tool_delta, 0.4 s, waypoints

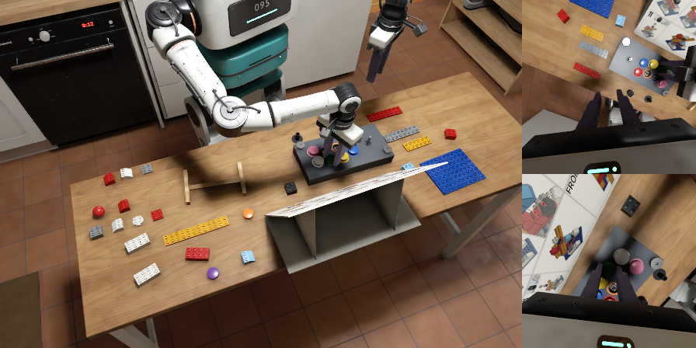R 213 984 716, 0 100 0, -68 0 73, 31. L 336 813 903, 0 100 0, -61 0 -80, 37. Base. Camera 1046, -1 83 55, 100 1 0

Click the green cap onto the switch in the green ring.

R500500510500500500470 L500500500501500499500 B500500500
